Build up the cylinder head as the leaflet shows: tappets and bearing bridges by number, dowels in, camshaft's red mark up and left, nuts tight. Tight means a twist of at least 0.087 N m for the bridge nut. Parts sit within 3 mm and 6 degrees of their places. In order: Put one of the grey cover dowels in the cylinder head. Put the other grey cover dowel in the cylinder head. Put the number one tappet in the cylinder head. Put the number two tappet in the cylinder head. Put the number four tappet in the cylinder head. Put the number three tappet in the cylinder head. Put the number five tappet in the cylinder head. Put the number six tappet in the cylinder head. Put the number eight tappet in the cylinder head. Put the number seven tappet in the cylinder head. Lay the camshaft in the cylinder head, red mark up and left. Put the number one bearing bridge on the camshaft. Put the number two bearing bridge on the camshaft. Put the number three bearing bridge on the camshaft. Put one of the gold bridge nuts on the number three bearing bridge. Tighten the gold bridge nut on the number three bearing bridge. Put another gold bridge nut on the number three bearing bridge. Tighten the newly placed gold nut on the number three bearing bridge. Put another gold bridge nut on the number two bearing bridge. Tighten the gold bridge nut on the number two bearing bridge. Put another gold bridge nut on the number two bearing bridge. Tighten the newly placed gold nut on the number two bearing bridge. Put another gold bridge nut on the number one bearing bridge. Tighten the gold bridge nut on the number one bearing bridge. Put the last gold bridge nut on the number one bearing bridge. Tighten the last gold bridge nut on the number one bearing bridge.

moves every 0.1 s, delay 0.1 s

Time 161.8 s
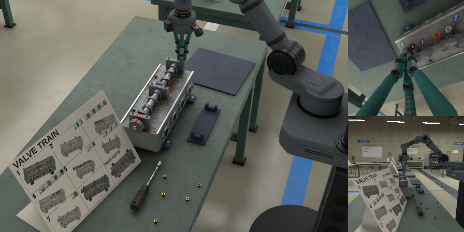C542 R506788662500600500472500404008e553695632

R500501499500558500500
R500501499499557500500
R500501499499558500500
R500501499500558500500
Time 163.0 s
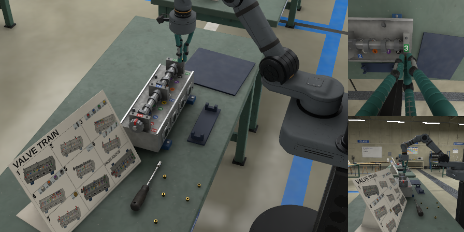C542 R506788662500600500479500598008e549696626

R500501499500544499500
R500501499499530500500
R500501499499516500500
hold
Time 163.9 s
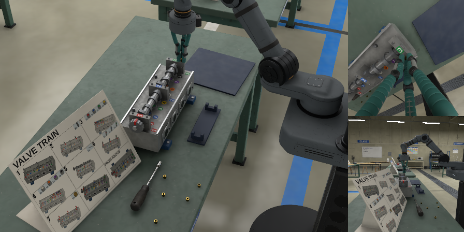C542 R506788662500600500529500596008e549696625

hold
R500500501500500500500
R500500501500498500500
R500500501500486500500
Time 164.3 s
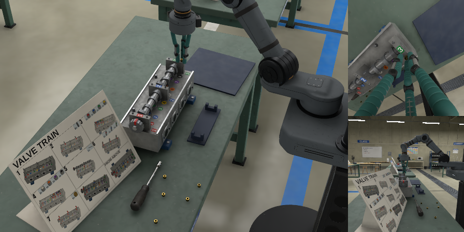C542 R506788661500600500528500596016e549696626

R500500500500471500500
R500499500500457500500
R500499500500448500500
R501500501500444500500
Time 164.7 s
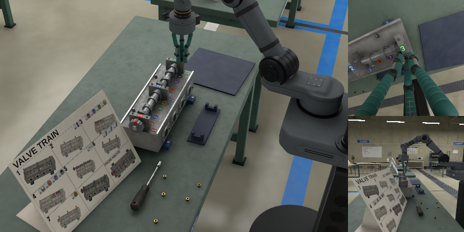C542 R506788661500600500487500599016e549696626

R500501500499443500500
R500500500499444500500
R500500500500444501500
R500500500500443501500
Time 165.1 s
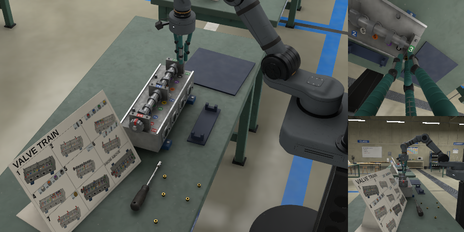C542 R506788661501600500416501555016e550695628

R500500500500444500500
R500500501500444500500
R500500500499444500500
R500499500499444500500
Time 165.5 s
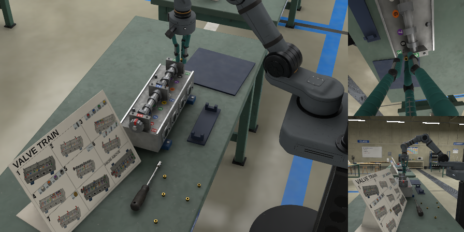C542 R506788661500600500408500461016e552695630

R500499500500443500500
R500500500500443500500
R500500500500444500500
R500500500499444500500
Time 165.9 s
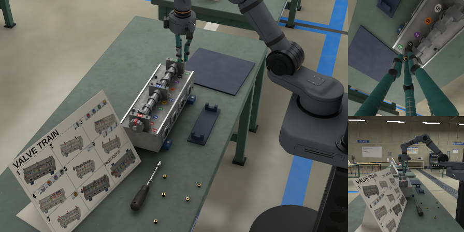C542 R506788661500600500470500405016e553695632

R500500500499444500500
R500500500500444500500
R500501500500443500500
R500500500500443500500
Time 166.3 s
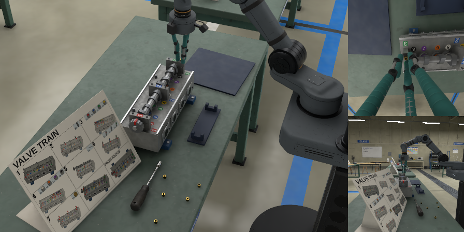C542 R506788661500600500553500415016e554696633

R501500500500443500500
R500500500500444500500
R500500500500446500500
R500500500499457500500
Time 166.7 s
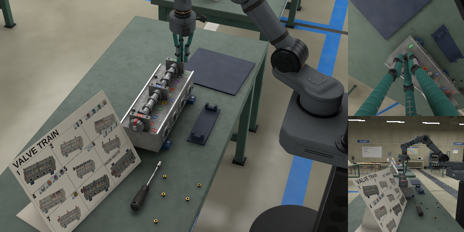C542 R506788661501600500599499486016e555697634

R500500500499470500483
R500500500500485500500
R500500500
R500500500500500500500
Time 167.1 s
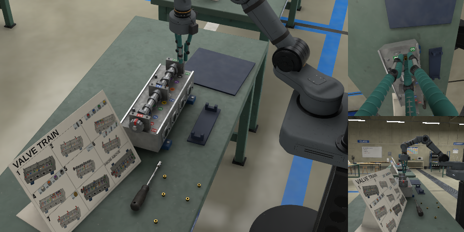C542 R506788661501600499597499523011e555697635

R500500499500500500500
hold
hold
hold
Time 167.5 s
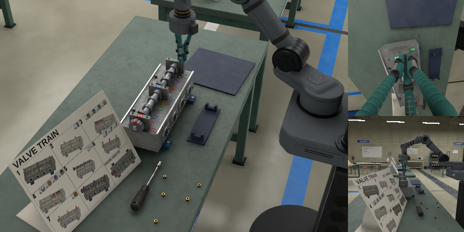C542 R506788662501600500597499524008e555697635

R500500499500503500500
R500500499500515500500
R500500499500529500500
R500500499500542500500
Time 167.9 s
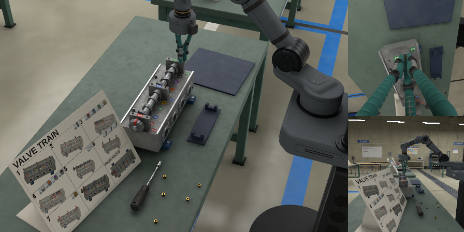C542 R506788662501600500600499508008e555697634

R500500499500552500500
R500500499500556500500
R500500499500556500500
R500500499500557500500
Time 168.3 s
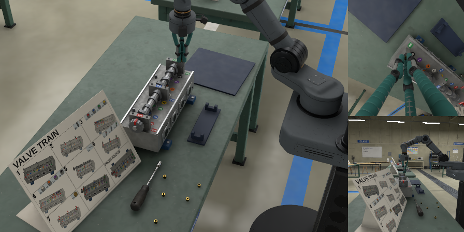C542 R506788662501600500576499435008e554696633

R500500499500557500500
R500500499500556500500
R500500499500556500500
R500500499500556500500
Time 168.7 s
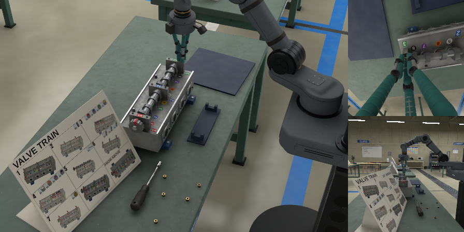C542 R506788662501600500499500400008e553695632

R500500499500556500500
R500500499500557500500e500500499
R500500499500557500500
R501500499500556500500
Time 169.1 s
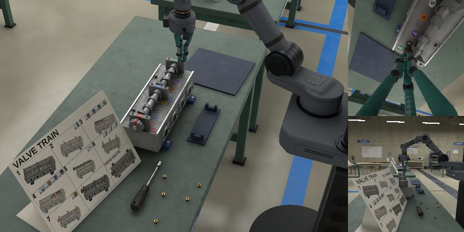C542 R506788662501600500423500436008e552695631

R500500499500556500500
R500500499500556500500
R501500499500557500500
R501500499500557500500
